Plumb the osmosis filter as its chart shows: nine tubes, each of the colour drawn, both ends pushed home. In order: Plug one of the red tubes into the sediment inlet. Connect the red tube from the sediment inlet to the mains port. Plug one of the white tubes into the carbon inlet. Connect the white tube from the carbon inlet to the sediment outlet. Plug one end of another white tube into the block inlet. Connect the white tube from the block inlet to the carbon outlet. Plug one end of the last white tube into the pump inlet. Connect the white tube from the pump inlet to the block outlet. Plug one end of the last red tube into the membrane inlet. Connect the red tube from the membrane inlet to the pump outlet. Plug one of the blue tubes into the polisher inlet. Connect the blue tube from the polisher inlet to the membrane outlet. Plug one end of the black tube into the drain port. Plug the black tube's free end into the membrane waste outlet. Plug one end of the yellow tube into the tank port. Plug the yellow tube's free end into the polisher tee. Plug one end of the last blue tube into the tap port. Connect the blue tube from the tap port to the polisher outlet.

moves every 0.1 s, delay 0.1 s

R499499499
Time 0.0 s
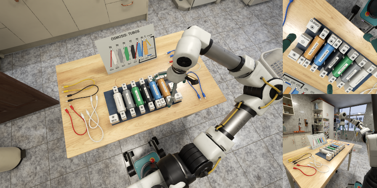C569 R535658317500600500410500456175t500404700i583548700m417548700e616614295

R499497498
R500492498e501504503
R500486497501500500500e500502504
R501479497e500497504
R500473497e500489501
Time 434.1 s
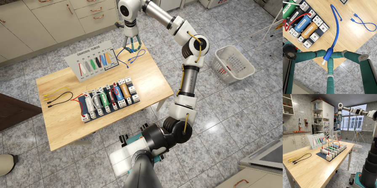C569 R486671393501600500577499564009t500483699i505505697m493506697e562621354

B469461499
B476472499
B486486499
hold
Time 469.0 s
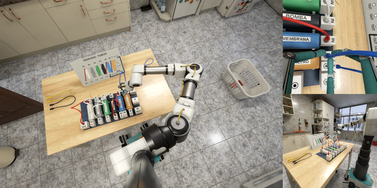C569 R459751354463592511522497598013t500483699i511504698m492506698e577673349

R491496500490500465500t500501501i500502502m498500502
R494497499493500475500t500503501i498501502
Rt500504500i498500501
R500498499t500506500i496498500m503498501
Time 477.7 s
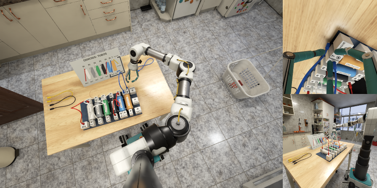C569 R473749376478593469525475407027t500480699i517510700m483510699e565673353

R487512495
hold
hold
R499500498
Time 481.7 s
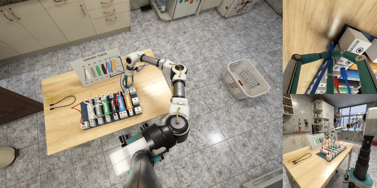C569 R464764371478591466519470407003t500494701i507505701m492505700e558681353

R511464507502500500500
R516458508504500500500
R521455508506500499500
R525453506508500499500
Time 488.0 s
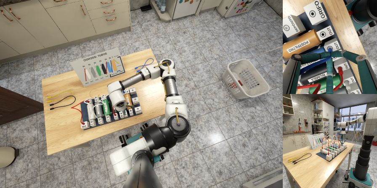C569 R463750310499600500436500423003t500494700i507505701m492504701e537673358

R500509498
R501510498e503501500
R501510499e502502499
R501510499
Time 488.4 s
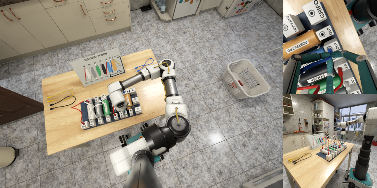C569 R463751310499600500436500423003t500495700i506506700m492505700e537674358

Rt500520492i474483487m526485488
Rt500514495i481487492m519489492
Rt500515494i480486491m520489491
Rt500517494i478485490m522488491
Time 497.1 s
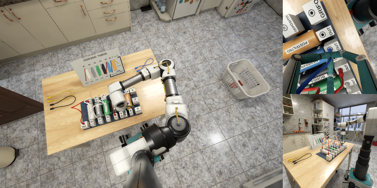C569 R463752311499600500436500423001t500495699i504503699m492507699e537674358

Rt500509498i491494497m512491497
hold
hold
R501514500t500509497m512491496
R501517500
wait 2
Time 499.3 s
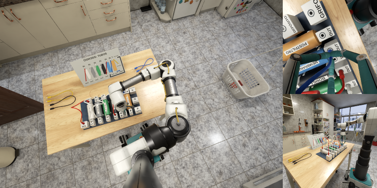C569 R463755312500600500436500423007t500493699i508502700m491512699e537676359

Rt500513496i486498496m514485495
Rt500514496i484498495m515484494
Rt500515495i483498494m516484493
Rt500517494i481497493m518483492
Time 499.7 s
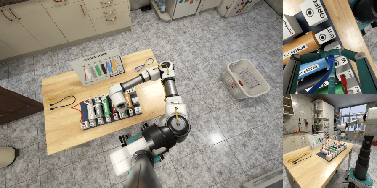C569 R463759311500600500436501424007t500493700i509497699m492512701e537677357

Rt500518493i480496492m519482491
Rt500517494i481495493m518483492
Rt500507498i491498498m508492497
Rt500499500i501500500m499500500
Rt500499500i501501500m499501500
Rt500499500i501502500m498501500
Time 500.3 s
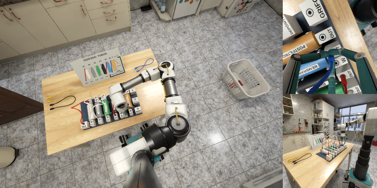C569 R463759311500600500436501424009t500492701i509496699m491512701e537677357

Rt500499500i501503500m498501500
Rt500497499i503504500m497502500
Rt500490499i507510500m492501499
Rt500488499i509513500m492500499
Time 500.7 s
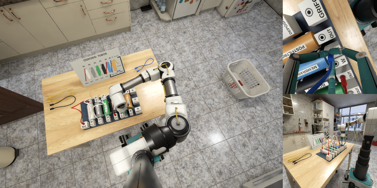C569 R464760310500600500436500423014t500489701i512498699m489513701e537678357

Rt500493499i506511500m495498499
Ri501504500m499497500
Rt500501500m501497500
Ri498499500
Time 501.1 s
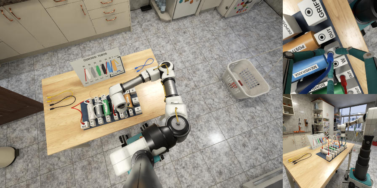C569 R464760310500600500436500423030t500479699i519511699m482512700e538678357

R499494498
R498487498t500501500m501499500
R498479497t500503499i496498499m505497498
R499476497t500501500i499500500m501499500
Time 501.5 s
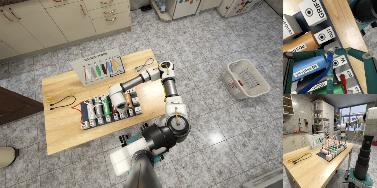C569 R463758310500600500436501423027t500480699i518510699m483510700e537676357

R500480498
R500488499
hold
hold
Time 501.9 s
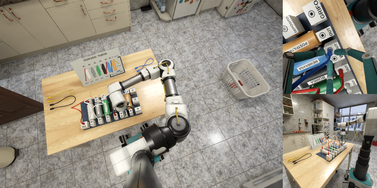C569 R463752310500600500436500423025t500481699i516510699m484509700e537674358

hold
R498499500
Rt500503500i498499500m503498500
R498498501t500505500i496498500m505497500
R499499500t500505500
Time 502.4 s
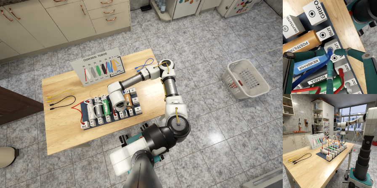C569 R463752310500600500436500423024t500481699i516509699m484509700e537674358

Rt500505500i496498500m505497500
Rt500505500i496498500m505497500
Rt500505500i496498500m505497500
Rt500505500i496498500m505497500
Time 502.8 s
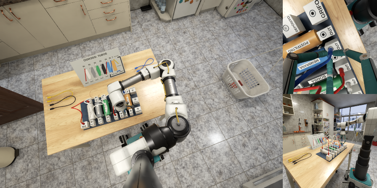C569 R463751310500600500436500423010t500488699i511507699m491505700e537674358

Rt500505500i496497500m505497500
Rt500505500i496497500m505497499
Rt500506500i495497500m506497499
Rt500507499i494497499m507496499
Rt500502499i494496499
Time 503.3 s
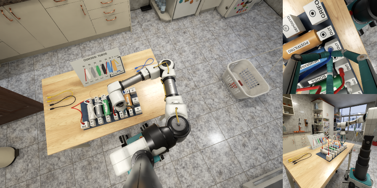C569 R463751311500600500436500423003t500493701i508506701m494504701e537674358

Rt500508497i492495497m509495496
Rt500514494i484491493m517491492
Rt500521492i477487489m524487488
Rt500522491i476486488m525486487
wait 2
R500500498t500529487i467481482m534481481
R501500498t500531485i464479479m537479478
R502502498t500532485
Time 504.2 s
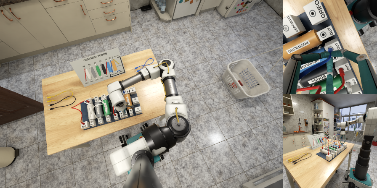C569 R463751310500600500436501423002t500493700i508505700m494503701e537674358

R502505498i463478479
R501508498m538478478
R501509499
R500511499t500527488i469482483m532482482
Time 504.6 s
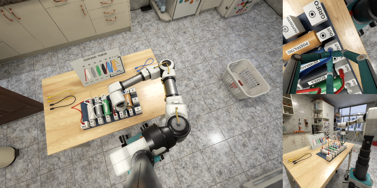C569 R464752310500600500436500423002t500493700i508505700m494503701e537674358

R501512499t500522491i475485488m526485487
R501512499t500516494i482489492m519489491
Rt500511497i488492496m513492495
hold
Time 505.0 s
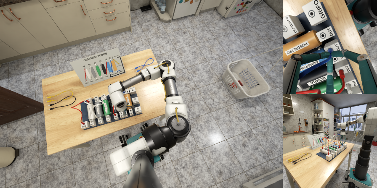C569 R464754311500600500436500423003t500494700i508506700m494504700e538675358

hold
hold
R501501499
R501496499
R501495499
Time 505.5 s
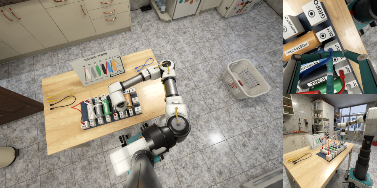C569 R464753311500600500436500423003t500494700i508506700m494504701e538675358

hold
R500503499t500512496i486490495m515490494e503498501
R500507499t500513495i485490494m516490493
R500505499t500514494i483489493m518489492
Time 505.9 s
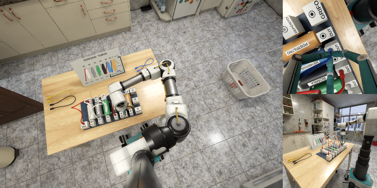C569 R464753310500600500436500423003t500494701i508506700m494504701e538675358

R500501499i484489493m517489492
R500500499t500509496i488492495m512492494
Rt500499498i497497498m502498497
Rt500493499i503500499m495502499
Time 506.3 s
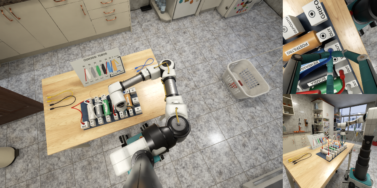C569 R464753310500600500436500423003t500494700i508506700m494504700e538674358

Rt500492500i504501500m494503500
Rm494504500
Rt500498500m497502500
hold
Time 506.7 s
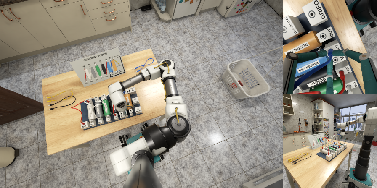C569 R464754310500600500436500423015t500486699i512507700m487507699e538675358

R500497498t500498500i503502500m498501500
R500490498t500492500i507504500m493504500
R499482499t500490500i509505500m492505500
R499472499
R499465498
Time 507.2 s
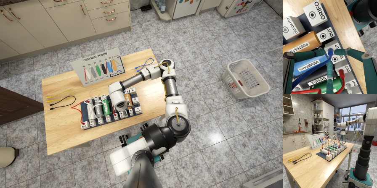C569 R464750310500600500436501423032t500477699i519511700m481511699e538672358

R501459497
R502455495
R504452493
R506449490e499471503
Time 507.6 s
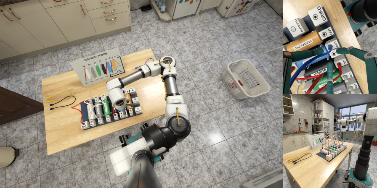C569 R464739310500600500436500424036t500476699i521512700m479512700e537667359

R507447490
R508446492500499500500
R509449503500498500500
R508453518500497500500
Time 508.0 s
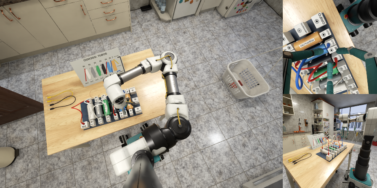C569 R467722307500600501436500423036t500476699i521512700m479512700e536658360

R507462539500496499500
R506470555500495499500
R506479568500494499500
R505485575500494500500
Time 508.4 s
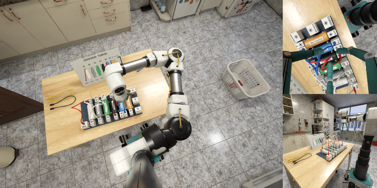C569 R469708318500600500439500421036t500476699i521512700m479512700e545651360

R505490578501494500500
R505493578501494500500
R505495572501494500500
R505497563501495500500
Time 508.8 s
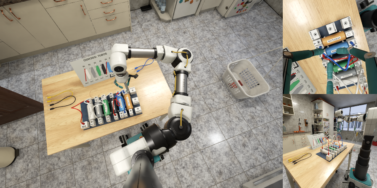C569 R471704343500600500445500417036t500476699i521512700m479512700e556650358

R503498547501496500500
R502498532
R500499517
R500499507
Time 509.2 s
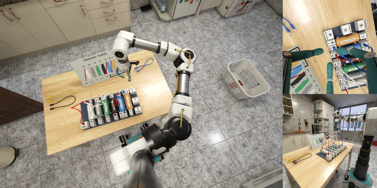C569 R472703362500600499449500414036t500476699i521512700m479512700e558650358

hold
hold
hold
B500501501
B501505507
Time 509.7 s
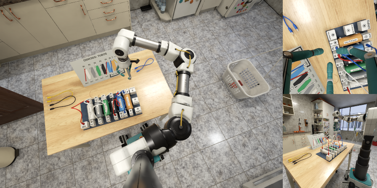C569 R473703364500600500449500414036t500476699i521512700m479512700e558650358

B503515518
B505527531
B507538544
B508547555
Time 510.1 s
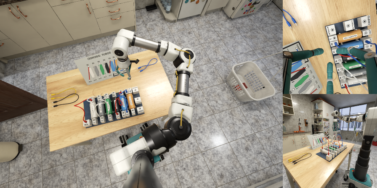C569 R470703363499600500449500414036t500476699i521512700m479512700e553650356

B509555564
R497498497 B510560571
B510563576
B510564578
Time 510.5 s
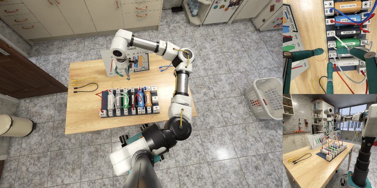C569 R469703362500600500449500414036t500476699i521512700m479512700e553650357

B510565578
B509563576
B509559571
B508553564
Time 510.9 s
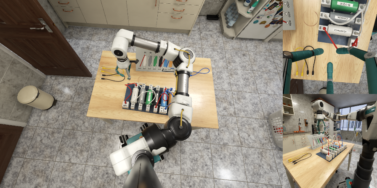C569 R472703363501600500449500414036t500476699i521512700m479512700e557650357

B508546555
B506537544
B505526532
B503515519
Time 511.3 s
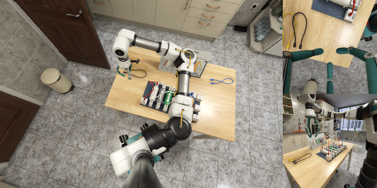C569 R474703364501600500449501414036t500476699i521512700m479512700e562650358

hold
hold
hold
hold
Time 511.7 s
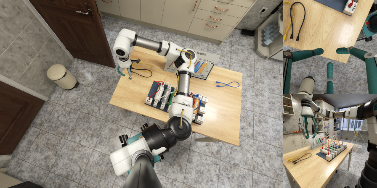C569 R475703365501600500449501414036t500476699i521512700m479512700e562650359

hold
hold
hold
hold
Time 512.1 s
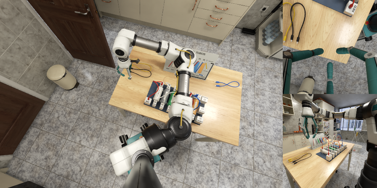C569 R472703364500600500449500414036t500476699i521512700m479512700e558650358

hold
hold
R500499514500499500500
R500499530500497500500
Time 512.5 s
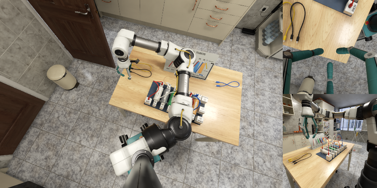C569 R472703364500600500449500414036t500476699i521512700m479512700e558650358

R501501550500496500500
R502503563500495500500
R502508571501494500500
R502514573501494500500
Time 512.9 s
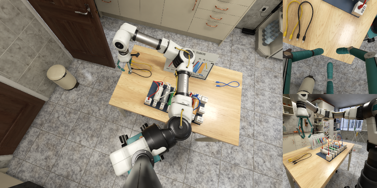C569 R473704378500600500453500412036t500476699i521512700m479512700e557650358

R502524571501494500500
R502534567501494500500
R502545559501494500500
R502555551502495500500
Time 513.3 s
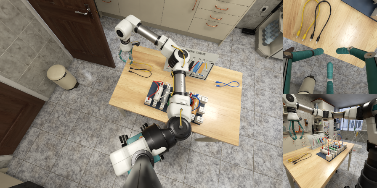C569 R474711402500600499459499409036t500476699i521512700m479512700e550652359

R502564541502496500500
R501570532502497500500
R500575523
R500576516501498500500
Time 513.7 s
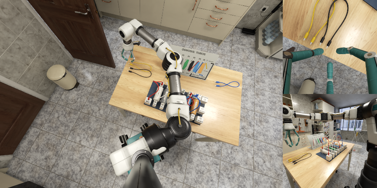C569 R474731418500600499464499407036t500476699i521512700m479512700e541659359

R500571510
R500562505
R500547502
R501533500
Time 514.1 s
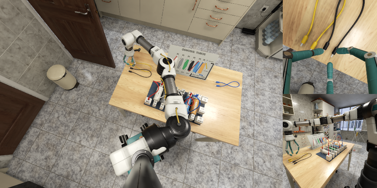C569 R475758423501600499465499406036t500476699i521512700m479512700e533672357

R500517500
R500507499
hold
hold
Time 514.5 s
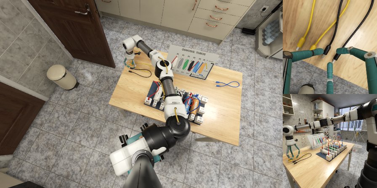C569 R475764423500600500465500406036t500476699i521512700m479512700e532674357

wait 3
R499497498
hold
hold
R500498498
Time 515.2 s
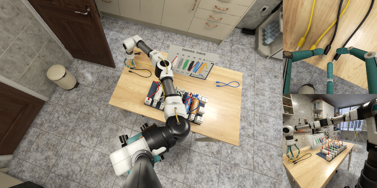C569 R475764423500600500465500406036t500476699i521512700m479512700e532674357

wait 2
R499507499
R498515500501499501500
R496524500
R496526500
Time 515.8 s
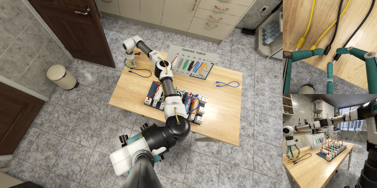C569 R474767424500600500466500406036t500476699i521512700m479512700e531676356

R497524499
R498519500
R499514499
R500508499
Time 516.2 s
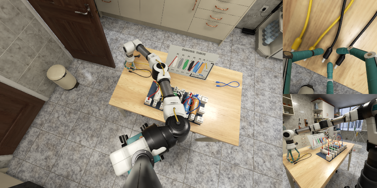C569 R473775424500600500466500406036t500476699i521512700m479512700e527679355

R500504498
hold
hold
Rt500502500i498499500m502499500
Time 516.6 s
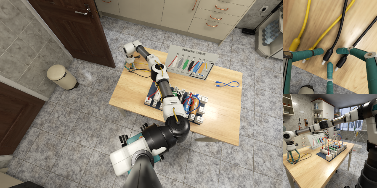C569 R473777425499600500466500406036t500476699i521512699m479512699e526680355

Rt500505500i496498500m504497500
hold
Rt500505500m504498500
Rt500505500i496498500m504498500
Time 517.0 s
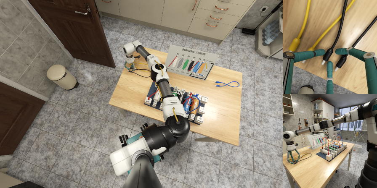C569 R473777425499600500466500406028t500480699i519511699m482510699e525680355

Rm504498500
Rt500505500m504498500
Rt500500501i497498500m500499500
Rt500499500i497498500
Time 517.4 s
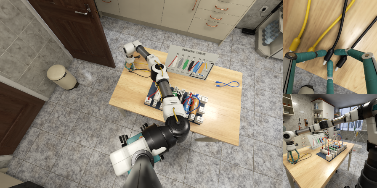C569 R473777425499600501466500406022t500484700i516509699m485510700e526680355

Ri501500500m499500500
Rt500507498i494496498m508495498
Rt500514495i487492495m516491494
Rt500519493i481489492m522487491
